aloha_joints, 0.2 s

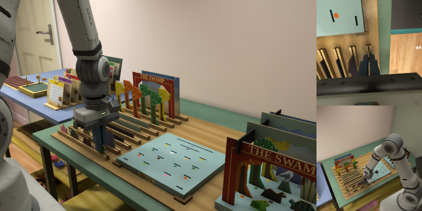R joints -28 27 134 0 19 117, 390 179 42, 1 0 -100, -100 -3 -1, 3. Torso joints 475. Base. Camera 21 -421 411, 67 66 -34, 70 -71 -1
[-0.497, 0.478, 2.330, 0.000, 0.327, 2.040, 0.02, 0.475, 0.000, 0.000, 0.000]

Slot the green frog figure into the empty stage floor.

[-0.496, 0.443, 2.332, 0.000, 0.360, 2.038, 0.00, 0.475, 0.000, 0.000, 0.000]
